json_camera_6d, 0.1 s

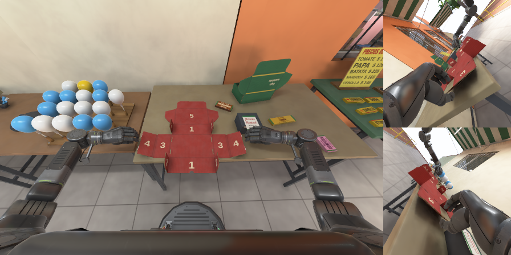R 306 68 672, -54 22 82, -82 -36 -45, 30, tips 15 24 124, 21 69 125, 4 69 125, -12 70 121, -28 72 109. L -304 70 673, 54 21 81, -82 36 45, 30, tips 15 -24 124, 21 -69 125, 4 -69 125, -12 -70 122, -28 -72 109. Base. Head 0 50. Camera 632, 0 -63 -78
{"right": {"position": [0.306, 0.068, 0.672], "rotation": [-0.194, 0.909, -0.368, -0.822, -0.356, -0.445], "gripper": 0.030, "thumb": [0.015, 0.024, 0.124], "index": [0.021, 0.069, 0.125], "middle": [0.004, 0.069, 0.125], "ring": [-0.012, 0.070, 0.121], "little": [-0.028, 0.072, 0.109]}, "left": {"position": [-0.304, 0.070, 0.673], "rotation": [0.194, 0.909, -0.368, -0.819, 0.356, 0.449], "gripper": 0.030, "thumb": [0.015, -0.024, 0.124], "index": [0.021, -0.069, 0.125], "middle": [0.004, -0.069, 0.125], "ring": [-0.012, -0.070, 0.122], "little": [-0.028, -0.072, 0.109]}, "base": [0.000, 0.000, 0.000], "head": [-0.001, 0.873]}

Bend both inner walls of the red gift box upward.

{"right": {"position": [0.289, 0.075, 0.679], "rotation": [-0.194, 0.909, -0.369, -0.822, -0.356, -0.445], "gripper": 0.031, "thumb": [0.015, 0.024, 0.124], "index": [0.021, 0.070, 0.125], "middle": [0.004, 0.070, 0.125], "ring": [-0.012, 0.070, 0.121], "little": [-0.028, 0.072, 0.109]}, "left": {"position": [-0.288, 0.076, 0.680], "rotation": [0.194, 0.909, -0.369, -0.820, 0.357, 0.448], "gripper": 0.030, "thumb": [0.015, -0.024, 0.125], "index": [0.021, -0.070, 0.125], "middle": [0.004, -0.070, 0.125], "ring": [-0.012, -0.070, 0.122], "little": [-0.028, -0.072, 0.109]}, "base": [0.000, 0.000, 0.000], "head": [0.001, 0.870]}
